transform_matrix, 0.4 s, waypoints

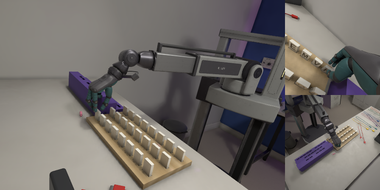R 716 -383 889, 3 -1 -100, 95 -31 3, 17, tips 15 31 122, 24 63 123, 6 64 123, -9 32 78, -19 32 70. Base. Camera 1192 92 1200, -81 -49 -33, -56 81 17
matrix: 0.309 0.951 0.031 0.716 0.951 -0.309 -0.011 -0.383 -0.001 0.033 -0.999 0.889; gripper: 0.017; thumb: 0.015 0.031 0.122; index: 0.024 0.063 0.123; middle: 0.006 0.064 0.123; ring: -0.009 0.032 0.078; little: -0.019 0.032 0.070
base: 0.000 0.000 0.000

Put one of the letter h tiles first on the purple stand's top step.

matrix: 0.309 0.951 0.031 0.716 0.951 -0.309 -0.012 -0.383 -0.001 0.033 -0.999 0.872; gripper: 0.005; thumb: 0.015 0.038 0.122; index: 0.024 0.059 0.122; middle: 0.006 0.055 0.123; little: -0.017 0.033 0.071
